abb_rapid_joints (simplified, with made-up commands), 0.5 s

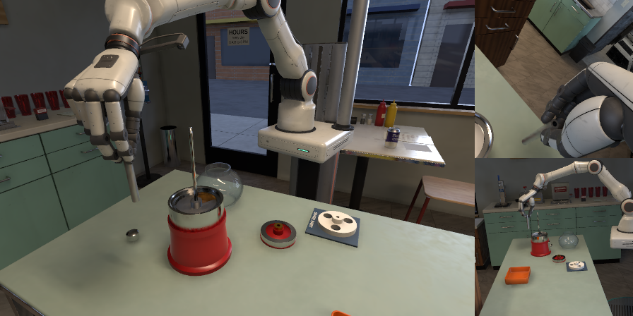R joints 6 35 71 19 55 -71, 806 36 276, 3 3 -100, 83 55 4, 4, tips 22 54 177, 33 80 177, 8 77 179, -14 61 79, -31 60 72. Torso joints 589. Base. Camera 1019 505 450, -70 -61 -38, -65 76 -1
MoveAbsJ [5.7,34.8,71.1,19.3,54.8,-71.3], v10, fine, tool0;
g_MoveTo 3.8;
Set_thumb [21.6,53.6,176.5];
Set_index [33.4,80.4,177.4];
Set_middle [8.4,77.0,178.6];
Set_ring [-14.1,60.9,79.4];
Set_little [-31.2,59.5,72.2];
Set_torso [588.6];
Set_base [0.0,0.0,0.0];

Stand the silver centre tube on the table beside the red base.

MoveAbsJ [7.0,46.5,67.4,26.7,45.6,-74.9], v300, fine, tool0;
g_MoveTo 0.0;
Set_thumb [21.5,64.5,172.9];
Set_index [32.4,75.9,175.8];
Set_middle [8.1,70.3,175.7];
Set_ring [-14.2,61.0,79.1];
Set_little [-30.7,59.5,72.2];
